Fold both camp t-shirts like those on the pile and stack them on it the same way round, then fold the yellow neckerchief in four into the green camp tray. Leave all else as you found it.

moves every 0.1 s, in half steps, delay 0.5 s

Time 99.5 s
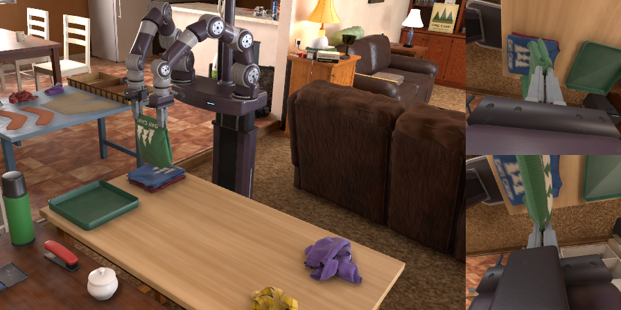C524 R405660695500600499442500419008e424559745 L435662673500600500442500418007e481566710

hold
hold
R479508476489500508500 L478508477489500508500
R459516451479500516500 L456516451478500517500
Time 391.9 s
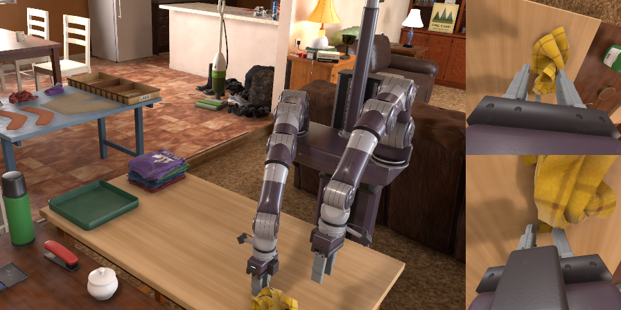C524 R530729514500600500441500419032e545637573 L568693489492599489440487421047e605598544

R501504504
hold
hold
R501504504500500500495
L500498503
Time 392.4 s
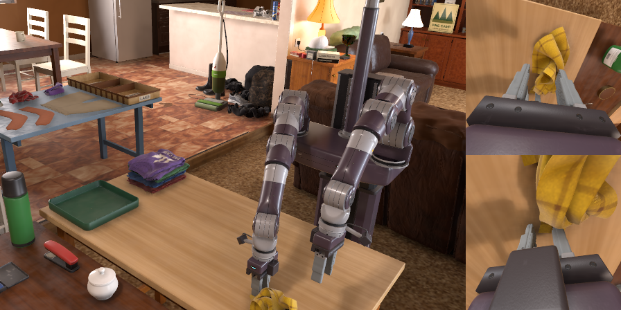C524 R530729514500600500441500419032e545638573 L568693489492599489440487421047e605598544

hold
hold
R502502506502498499493
hold
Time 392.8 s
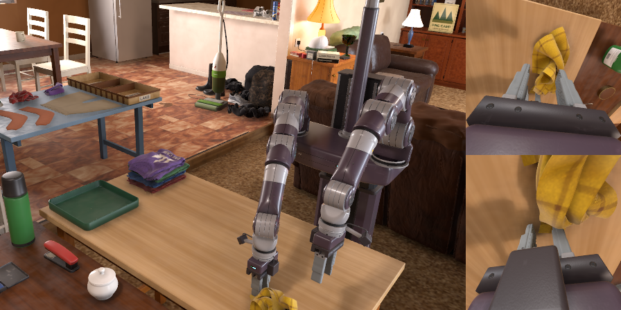C524 R530729514500600499441499419032e545638573 L568693489492599489440487421047e605598543

R502504506
hold
R502504506502500499494
hold
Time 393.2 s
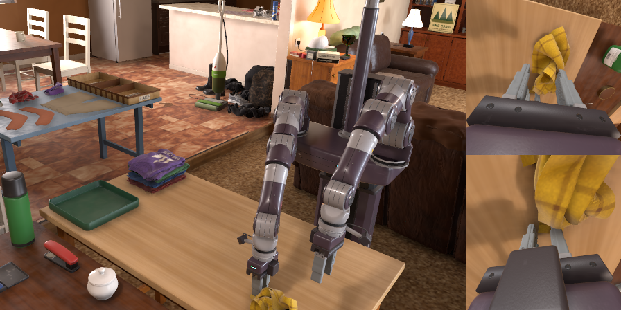C524 R530729514500600499441499419020e545637573 L568693489492599489440487421047e605598544

R499504506500500500495
hold
R501504507500500500495
R501504507502500499495
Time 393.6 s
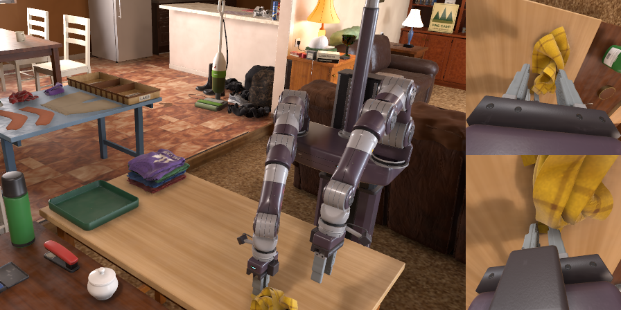C524 R530729514500600499441499419015e545638573 L568693489492599489440487421047e605598544

hold
hold
hold
hold
